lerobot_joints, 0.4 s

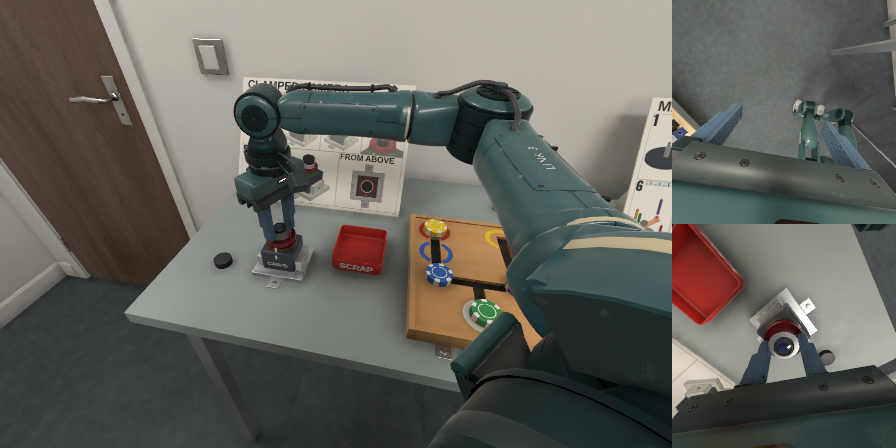R joints 98 45 -94 93 95 -91 -147, 495 -227 943, 0 0 -100, -26 97 0, 38. L joints -7 116 22 112 119 -93 29, 356 374 1073, 0 0 -100, 0 -100 0, 110. Torso joints 341. Base. Head -37 38. Camera 98 -53 1281, 62 -48 -62, -61 -79 0
{"right_j1.pos": 97.5, "right_j2.pos": 45.4, "right_j3.pos": -94.3, "right_j4.pos": 93.5, "right_j5.pos": 95.4, "right_j6.pos": -90.9, "right_j7.pos": -146.9, "right_grip.pos": 35, "left_j1.pos": -6.9, "left_j2.pos": 116.1, "left_j3.pos": 22.3, "left_j4.pos": 111.6, "left_j5.pos": 119.3, "left_j6.pos": -92.9, "left_j7.pos": 29.2, "left_grip.pos": 100, "t1.pos": 340.8, "forward.pos": 0.0, "left.pos": 0.0, "turn_left.pos": 0.0, "pan.pos": -37.5, "tilt.pos": 38.1}

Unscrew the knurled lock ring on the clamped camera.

{"right_j1.pos": 97.6, "right_j2.pos": 45.4, "right_j3.pos": -94.5, "right_j4.pos": 93.5, "right_j5.pos": 95.4, "right_j6.pos": -90.8, "right_j7.pos": -152.0, "right_grip.pos": 24, "left_j1.pos": -6.9, "left_j2.pos": 116.0, "left_j3.pos": 22.3, "left_j4.pos": 111.6, "left_j5.pos": 119.2, "left_j6.pos": -92.8, "left_j7.pos": 29.2, "left_grip.pos": 100, "t1.pos": 341.4, "forward.pos": 0.0, "left.pos": 0.0, "turn_left.pos": 0.0, "pan.pos": -37.3, "tilt.pos": 38.1}
